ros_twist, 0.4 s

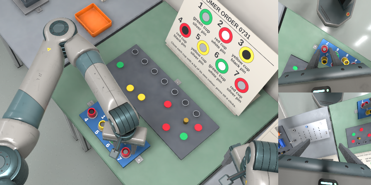R 662 38 216, 0 0 -100, 0 100 0, 128. L 409 284 53, 0 0 -100, -89 46 0, 41. Camera 323 -109 1267, 14 43 -89, 96 -30 1

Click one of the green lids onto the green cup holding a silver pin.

right_twist: {linear: {x: 0.000, y: 0.000, z: 0.000}, angular: {x: 0.00, y: 0.00, z: 0.00}}
right_gripper: {position: 0.128}
left_twist: {linear: {x: 0.042, y: 0.187, z: 0.014}, angular: {x: 0.00, y: 0.00, z: 0.00}}
left_gripper: {position: 0.042}
